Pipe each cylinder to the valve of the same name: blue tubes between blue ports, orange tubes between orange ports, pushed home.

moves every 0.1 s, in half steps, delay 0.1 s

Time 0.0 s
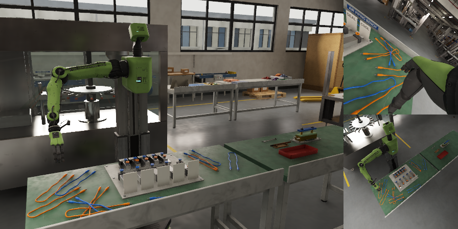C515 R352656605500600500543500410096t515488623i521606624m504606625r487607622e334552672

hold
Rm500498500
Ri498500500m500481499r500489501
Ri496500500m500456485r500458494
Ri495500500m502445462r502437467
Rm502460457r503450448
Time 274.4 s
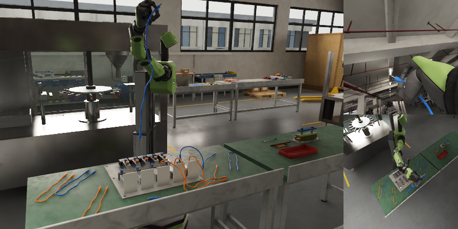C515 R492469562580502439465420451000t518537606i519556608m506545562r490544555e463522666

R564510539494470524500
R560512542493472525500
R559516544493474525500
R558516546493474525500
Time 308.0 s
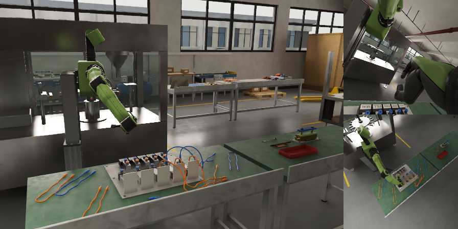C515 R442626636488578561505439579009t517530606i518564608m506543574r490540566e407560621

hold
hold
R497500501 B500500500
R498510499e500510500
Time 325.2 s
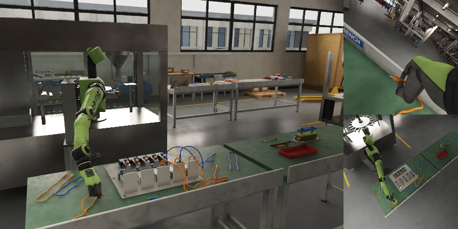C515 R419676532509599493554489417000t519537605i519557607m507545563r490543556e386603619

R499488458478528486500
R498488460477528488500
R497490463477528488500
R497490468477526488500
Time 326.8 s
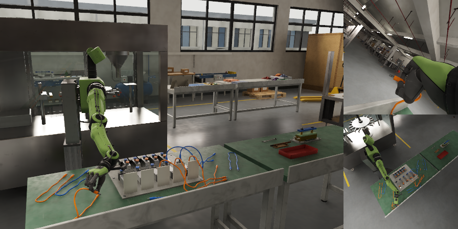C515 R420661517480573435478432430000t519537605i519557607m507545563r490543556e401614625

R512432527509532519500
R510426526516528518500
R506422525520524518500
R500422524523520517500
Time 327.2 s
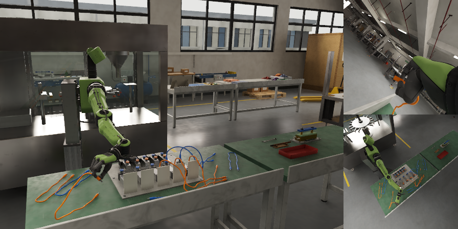C515 R422643524454574451471436429000t519537605i519557607m507545563r490543556e411606626

R497428523524516515500
R496442518521510512500
R496458514518506508500
R496466509517502506500
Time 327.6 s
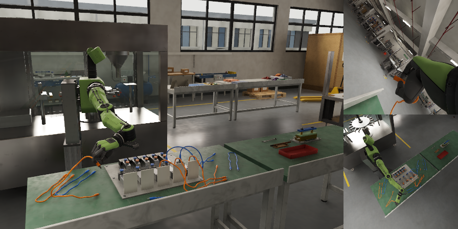C515 R421631528444576468470445422000t519537605i519557607m507545563r490543556e414598625

R497468507517502506500
R496468509515500505500
R495470506514500504500
R496482505510500502500
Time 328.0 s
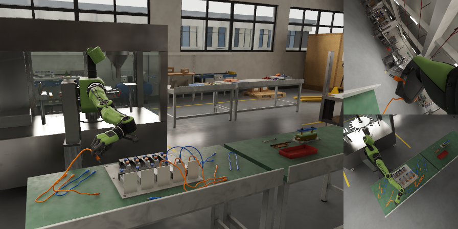C515 R420625530442578477471453416000t519537605i519557607m507545563r490543556e414594625

R498494504504500502500
hold
hold
hold
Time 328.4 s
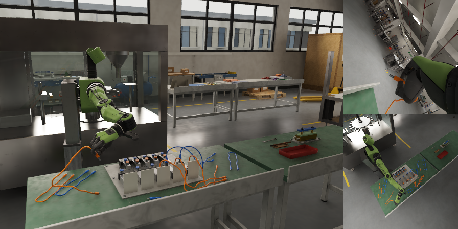C515 R420623530441578479472455415000t519537605i519557607m507545563r490543556e414592624

hold
hold
R497486503508498501500
R496474505514498504500
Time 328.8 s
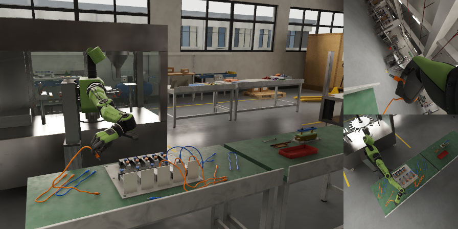C515 R420623530441578479472456415000t519537605i519557607m507545563r490543556e414592624

R493468506516496503500
R492468508518496504500
R486460507524494504500
R479452508531490505500
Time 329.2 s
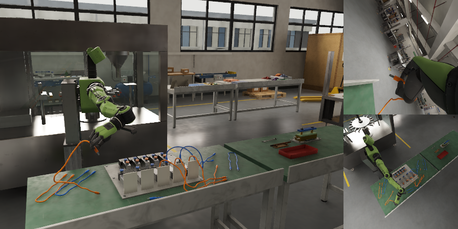C515 R418615532439579490477470408000t519537605i519557607m507545563r490543556e413586623

R472450509531488503500
R470452508531486503500
R469458506529484504500
R470464504527482503500
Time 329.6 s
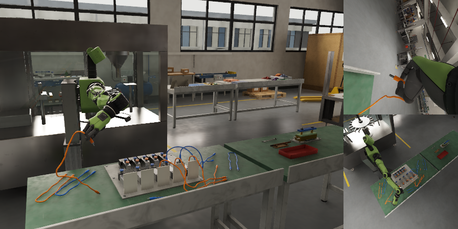C515 R411605534438578501488492401000t519537605i519557607m507545563r490543556e409578622

R470470504523484502500
R471474502520484500500
R473478501517484501500
R476482500514486502500
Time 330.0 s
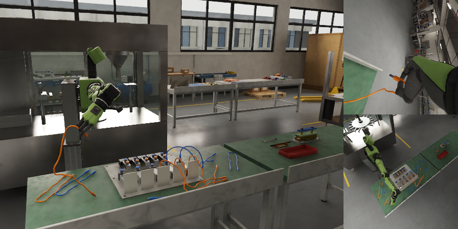C515 R405599535437577506500508400000t519537605i519557607m507545563r490543556e405574621

R480486500511488500500
R484488502509490500500
R487490501506494501500
R491494500504496500500
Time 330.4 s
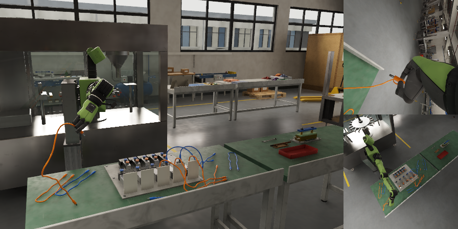C515 R401597535436577507508515401000t519537605i519557607m507545563r490543556e402572620

R495496502503496499500
R497496501
hold
R499498502500500500500
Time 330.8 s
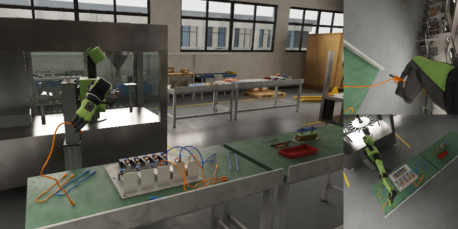C515 R400596535436577507510516402000t519537605i519557607m507545563r490543556e401572620

R499500502
hold
hold
hold
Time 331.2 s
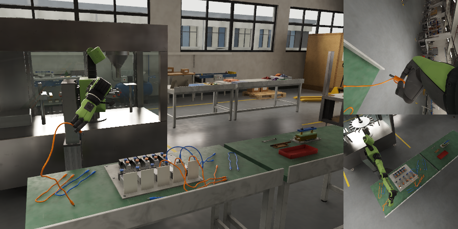C515 R400596535436577507510517402000t519537605i519557607m507545563r490543556e401572620

hold
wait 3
R496502514504506500500
R493508530511514500500
R495514546515522500500
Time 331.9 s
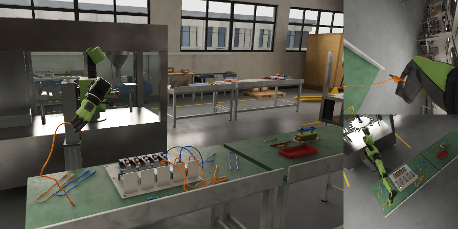C515 R400597537437577511506519402000t519537605i519557607m507545563r490543556e401572620

R499520556518528499500
R512528562518532499500
R527536562517532501500
R549548552513524501500
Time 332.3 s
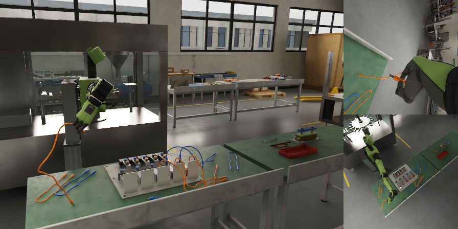C515 R401602549442574534486532406000t519537605i519557607m507545563r490543556e404574621

R566558543509512500500
R578562537507500499500i506474478
R583560535508490501500
R587550535508480501500
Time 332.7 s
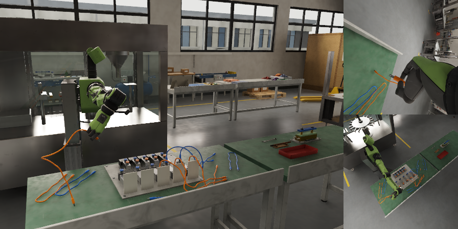C515 R417615559444571542480538410000t519537605i519557607m507545563r490543556e413582624

R592540534506474501500
R596532534503472497500
R596526534500470496500
R588518528497470497500
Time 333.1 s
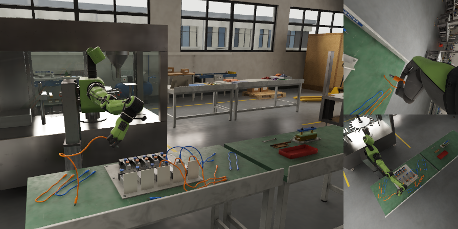C515 R437623566437570533498541409000t519537605i519557607m507545563r490543556e422589628

R575512523495472496500
R554506516495480496500
R535502509497486497500
R518500504
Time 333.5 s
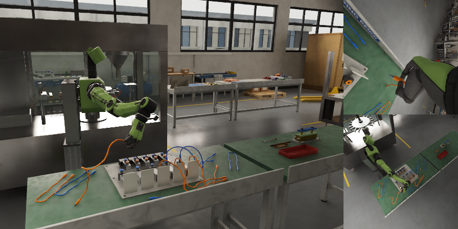C515 R452626569434573518516538409000t519537605i519557607m507545563r490543556e426593631

Re502502501
Re498508499
Re497516497
Re497514497
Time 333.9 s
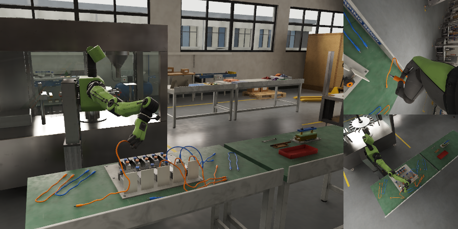C515 R453626570434573517518538409000t519537605i519557607m507545563r490543556e427591632

Re497514497
R497498501e497514497
hold
R498498499
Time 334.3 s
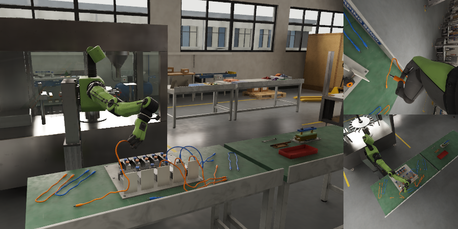C515 R453626570434573517518538409000t519537605i519557607m507545563r490543556e427593631

R499498497500500500500
hold
hold
hold
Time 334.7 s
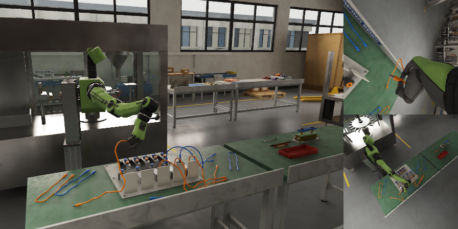C515 R453626569434573517519538409000t519537605i519557607m507545563r490543556e427593631

hold
hold
B496500495
B487500482
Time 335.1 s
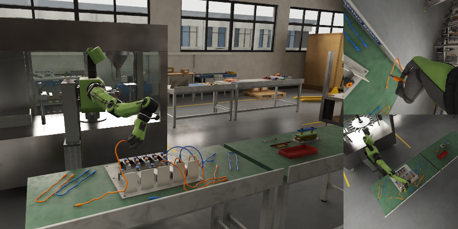C515 R453626569434573517519538409000t519537605i519557607m507545563r490543556e427593631

B475501465
R487496494 B464502449
R483496494 B455502440
B451503436
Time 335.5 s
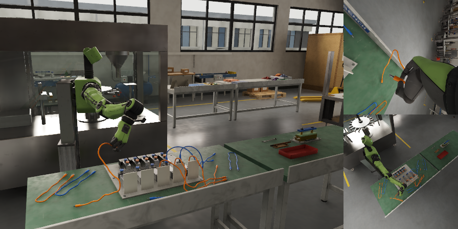C515 R428626558436573523509537408000t519537605i519557607m507545563r490543556e406593622

R497498503 B452503435
B456503440
R505498502 B463502452
R507498503 B473501465
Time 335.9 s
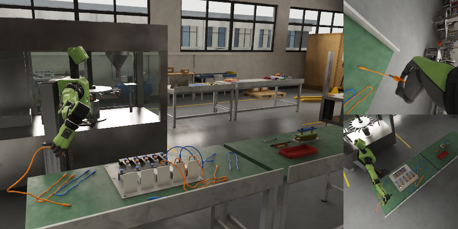C515 R368626543442573536491538408000t519537605i519557607m507545563r490543556e362593610

B486501481
R514500504
hold
hold
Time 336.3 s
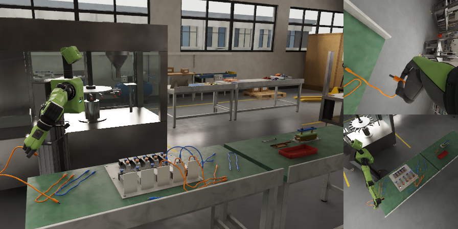C515 R347626540445574539485538409000t519537605i519557607m507545563r490543556e346593608

hold
hold
R497498501
hold
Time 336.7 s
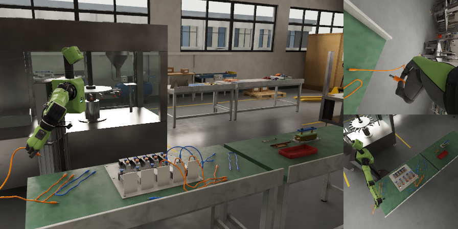C515 R349626540445573539485538409000t519537605i519557607m507545563r490543556e346593608

hold
hold
hold
R497498501
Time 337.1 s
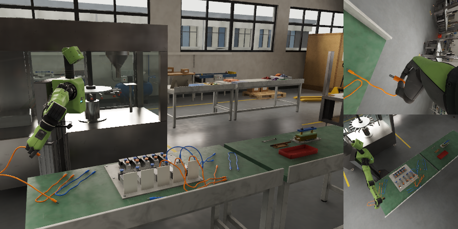C515 R349626540445573539485538409000t519537605i519557607m507545563r490543556e346593608

hold
R502500501
R519496502497494501500
R541490505497484501500
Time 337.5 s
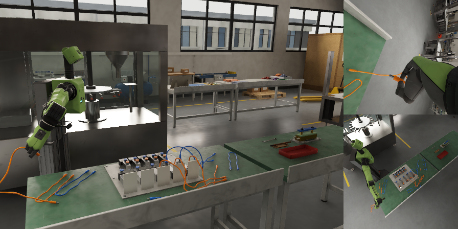C515 R349626540444573539485537408000t519537605i519557607m507545563r490543556e347593608

R565486511495476502500
R581484519491470505500
R584486522489466506500
R577490523489466506500
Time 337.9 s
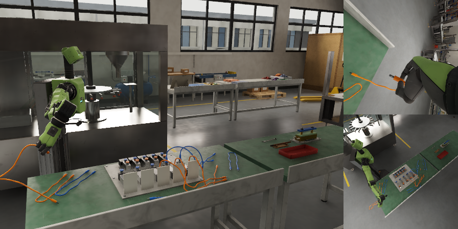C515 R362623542438574526500533406000t519537605i519557607m507545563r490543556e349597609

R570494525489466506500
R565498527490466507500
R562502528490466507500
R559504529489466506500
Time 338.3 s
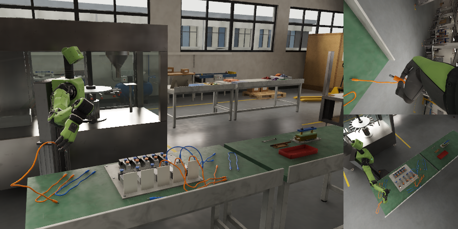C515 R377622546430572501524525406000t519537605i519557607m507545563r490543556e352604611

R556510532489468506500
R551514534490468507500
R547518532490466509500
R544520533490466509500
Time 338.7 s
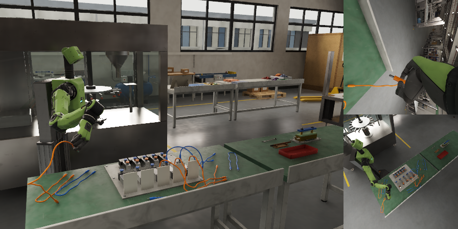C515 R391624553430566474549519415000t519537605i519557607m507545563r490543556e351613614

R544524535490466507500
R541526536492466508500
R539528535492466508500
R537530534492466508500
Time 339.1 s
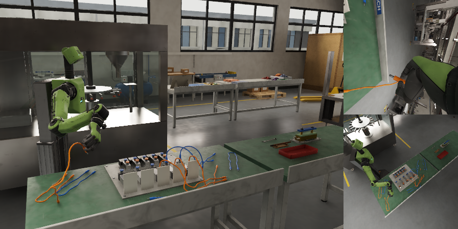C515 R400629558434560454566517427000t519537605i519557607m507545563r490543556e349618616

R535530535490466507500
R534528537491466505500
R532528536493466506500
R532530536493466506500
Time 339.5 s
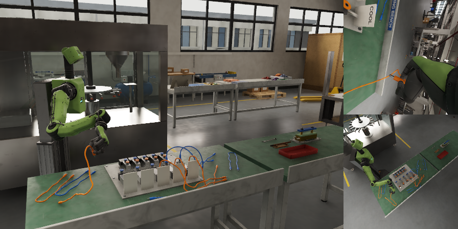C515 R409636566448553432584517449000t519537605i519557607m507545563r490543556e344625618

R531530538493464506500
R529528537493464506500
R529528539494464504500
R529530539493464501500
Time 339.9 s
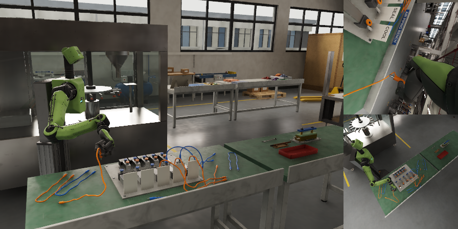C515 R415641573464547419593519469000t519537605i519557607m507545563r490543556e340628619

R528530541493464501500
R526528540495464502500
R525528542495464502500
R525528542495464502500
